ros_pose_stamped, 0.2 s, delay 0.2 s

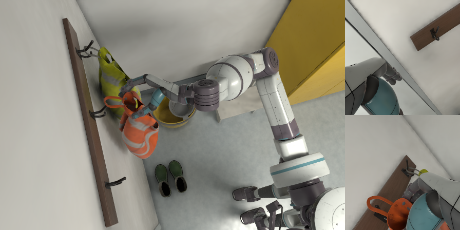R 648 -552 1756, 93 24 -27, 24 -97 -5, 62, tips 22 13 153, 30 97 154, 5 95 155. L 503 -71 1820, 0 0 -100, -100 0 0, 119, tips 21 14 152, 30 -130 154, 6 -130 154. Camera 581 -221 2662, -6 -27 -96, -96 28 -2
right_pose: {position: {x: 0.6481, y: -0.5523, z: 1.7560}, orientation: {x: -0.792, y: -0.080, z: -0.598, w: 0.092}}
right_gripper: {position: 0.0622}
right_thumb: {thumb_x: 0.0215, thumb_y: 0.0131, thumb_z: 0.1532}
right_index: {index_x: 0.0297, index_y: 0.0966, index_z: 0.1544}
right_middle: {middle_x: 0.0051, middle_y: 0.0947, middle_z: 0.1545}
left_pose: {position: {x: 0.5034, y: -0.0708, z: 1.8196}, orientation: {x: 0.707, y: -0.707, z: 0.000, w: 0.000}}
left_gripper: {position: 0.1190}
left_thumb: {thumb_x: 0.0214, thumb_y: 0.0135, thumb_z: 0.1519}
left_index: {index_x: 0.0299, index_y: -0.1296, index_z: 0.1536}
left_middle: {middle_x: 0.0058, middle_y: -0.1301, middle_z: 0.1545}

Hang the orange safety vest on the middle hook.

right_pose: {position: {x: 0.6657, y: -0.5509, z: 1.7358}, orientation: {x: -0.794, y: -0.078, z: -0.596, w: 0.095}}
right_gripper: {position: 0.0473}
right_thumb: {thumb_x: 0.0247, thumb_y: 0.0518, thumb_z: 0.1454}
right_index: {index_x: 0.0292, index_y: 0.0724, index_z: 0.1499}
right_middle: {middle_x: 0.0059, middle_y: 0.0807, middle_z: 0.1512}
left_pose: {position: {x: 0.5038, y: -0.0704, z: 1.8195}, orientation: {x: 0.707, y: -0.707, z: 0.000, w: 0.000}}
